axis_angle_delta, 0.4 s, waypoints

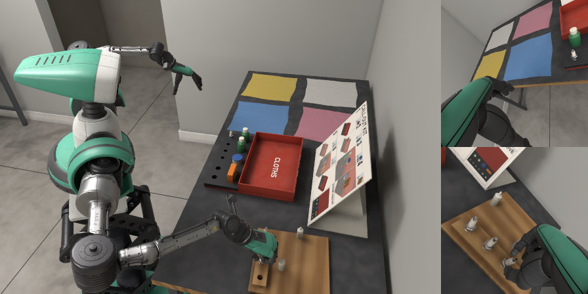R 436 -469 54, 0 0 -100, 96 -28 0, 10, tips 15 29 124, 15 64 125, 6 43 74, -10 40 66, -22 39 60. L 420 357 190, 0 0 -100, -100 1 0, 96, tips 15 12 123, 21 -106 124, 4 -106 125, -13 -107 122, -28 -104 102. Base. Camera 174 -1024 975, 21 75 -63, 95 -31 -5

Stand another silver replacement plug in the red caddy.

right position: 0.0 0.0 0.0; gripper: 0.0; thumb: 0.0 0.8 0.0; index: 0.0 -0.7 0.0; middle: 0.0 0.0 0.0; ring: 0.0 0.0 0.0; little: 0.0 0.0 0.0
left position: 0.0 0.0 0.0
base: 0.0 0.0 0.0
